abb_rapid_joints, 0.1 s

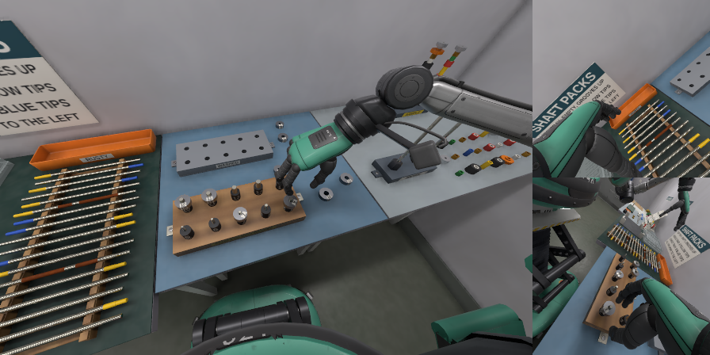R joints 82 76 -69 133 111 -64 -38, 352 -137 109, -1 1 -100, 0 100 1, 40, tips 14 19 125, 24 73 126, 6 74 126, -10 41 58, -22 40 52. L joints 18 66 36 127 75 -104 22, 408 386 246, 0 0 -100, -100 0 0, 96, tips 15 12 123, 21 -106 124, 4 -106 125, -13 -107 122, -28 -104 102. Torso joints 186. Camera 165 -15 420, 57 -14 -81, -18 -98 4
T_ROB_R: MoveAbsJ [81.9,76.3,-68.6,133.1,111.0,-64.4,-38.1], vmax, fine, tool0;
T_ROB_R: g_MoveTo 39.8;
T_ROB_R: Set_thumb [14.2,18.7,124.6];
T_ROB_R: Set_index [24.3,73.4,125.7];
T_ROB_R: Set_middle [6.4,73.6,125.7];
T_ROB_R: Set_ring [-10.1,41.5,57.7];
T_ROB_R: Set_little [-22.1,40.5,52.2];
T_ROB_L: MoveAbsJ [17.7,66.2,35.6,127.2,75.1,-104.0,22.3], vmax, fine, tool0;
T_ROB_L: g_MoveTo 96.0;
T_ROB_L: Set_thumb [15.1,12.0,123.1];
T_ROB_L: Set_index [21.1,-105.7,124.2];
T_ROB_L: Set_middle [4.0,-106.2,125.3];
T_ROB_L: Set_ring [-12.6,-106.9,121.5];
T_ROB_L: Set_little [-28.1,-104.4,102.2];
Set_torso [185.6];

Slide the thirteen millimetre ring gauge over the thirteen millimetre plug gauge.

T_ROB_R: MoveAbsJ [81.4,83.1,-67.2,133.0,111.8,-62.4,-36.0], vmax, fine, tool0;
T_ROB_R: g_MoveTo 57.0;
T_ROB_R: Set_thumb [15.3,10.7,123.8];
T_ROB_R: Set_index [23.3,82.9,125.0];
T_ROB_R: Set_middle [6.3,82.8,125.0];
T_ROB_R: Set_ring [-10.1,40.5,62.7];
T_ROB_R: Set_little [-21.1,39.5,57.2];
